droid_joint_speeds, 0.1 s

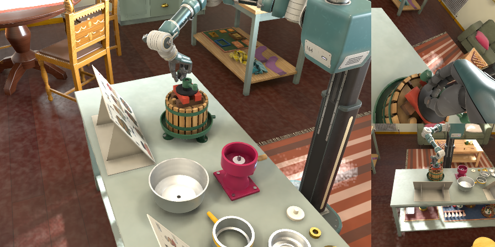R joints 101 43 -120 78 -72 105 10, 533 -299 268, 0 0 -100, -93 -36 0, 5, tips 15 36 124, 24 58 125, 6 54 124, -10 40 66, -21 39 59. Torso joints 765. Base. Camera 1007 874 980, -32 -74 -60, -92 39 1

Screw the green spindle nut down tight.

[0.22, -0.01, 0.07, -0.02, 0.09, 0.31, -0.05, 0.69, 0.000, 0.000, 0.000, 0.000, 0.000, 0.000, 0.000, 0.000, 0.000, 0.000, 0.000, 0.000, 0.000, 0.000, 0.000, 0.001, -0.005, 0.003, -0.01]
